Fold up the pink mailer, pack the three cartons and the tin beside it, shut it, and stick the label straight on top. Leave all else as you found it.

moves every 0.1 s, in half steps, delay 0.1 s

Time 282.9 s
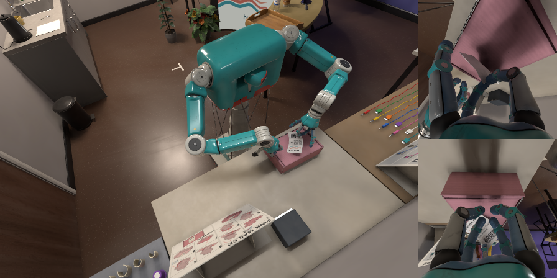C555 R558725385543588519525468591015t500485624i516500623m500514623r487500623e464684372 L592718400469592476586538535000t500506610i576500622m500496611r425500622e648679471

L497500514495470510500
Ri499500500 L495502514495472510500
L495504514497472508500
R498498502 L495506512497470508500
L495508512495470510500
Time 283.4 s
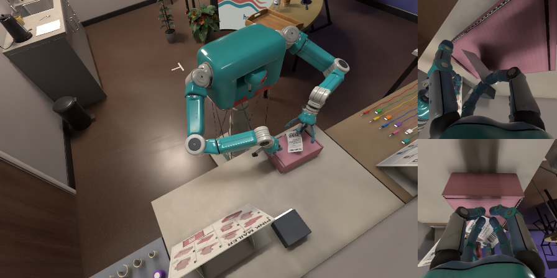C555 R558725385542588520525468591014t500486623i514500623m500514623r487500623e464684372 L591719403470588464569546556000t500506610i576500622m500497611r425500622e650684477

L495508514495472510500
L495512514495472510500
L495514512495470508500
L495516512497470508500
L495516514497472510500
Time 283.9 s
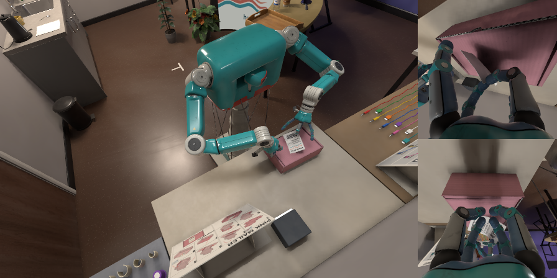C555 R558725385542588520525468591014t500486623i514500623m500514623r487500623e463684372 L590723405474584453547554570000t500506610i576500622m500497611r425500622e649691484

L495518514495472510500
L495514510496478506500
L498506506498488502500
hold
hold
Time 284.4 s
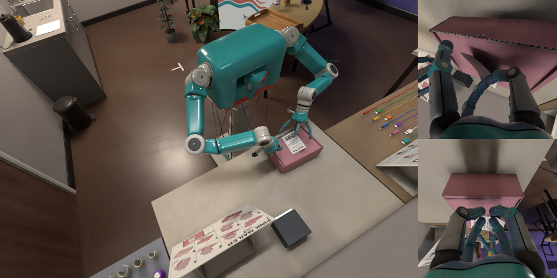C555 R558725385542588520525468591014t500486623i514500623m500514623r487500623e463684372 L589727407479582446530558576000t500506610i576500622m500497611r425500622e646699489

Lt500489492m500521474
L498500500
L500508502498498502500
L502514504498494502500
L504514504498494500500
